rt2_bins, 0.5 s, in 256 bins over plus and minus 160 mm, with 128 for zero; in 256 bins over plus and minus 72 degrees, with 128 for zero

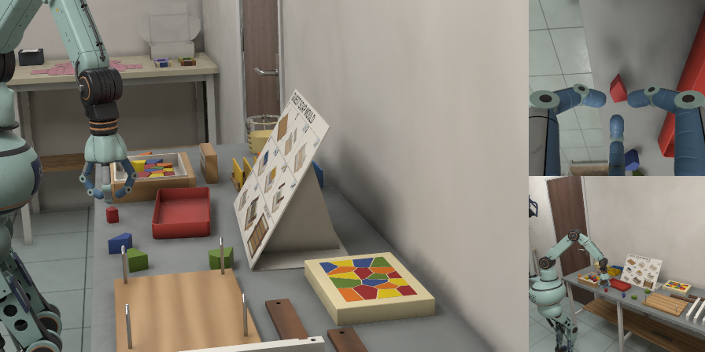R 253 -455 51, 0 1 -100, 81 -59 0, 29, tips 0 -23 132, 19 11 133, -19 11 133. Base. Camera 185 -2310 586, 21 94 -26, 97 -23 -3

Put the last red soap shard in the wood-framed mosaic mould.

0 128 126 113 127 129 130 202 128 128 128 128 128 128 128 128 128 128 128 128
